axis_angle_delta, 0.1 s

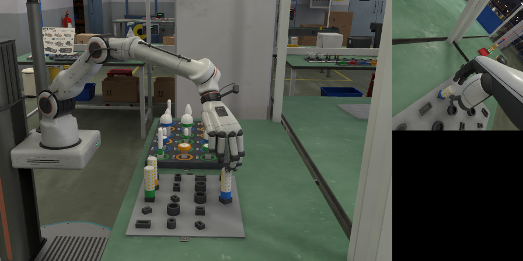R 742 -407 143, -1 1 -100, 45 -89 -1, 46, tips 21 33 177, 34 100 178, 9 100 178, -14 57 94, -30 56 84. Base. Camera 678 -1632 662, -3 95 -32, 100 3 1

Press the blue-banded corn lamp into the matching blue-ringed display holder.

position: 0.1 0.0 -0.2; rotation: -0.71 -0.66 0.25 0.7; gripper: 4.6; thumb: 0.0 0.0 0.0; index: -0.1 0.0 0.0; middle: 0.0 0.0 0.0; ring: 0.0 0.0 0.0; little: 0.0 0.0 0.0
base: 0.0 0.0 0.0
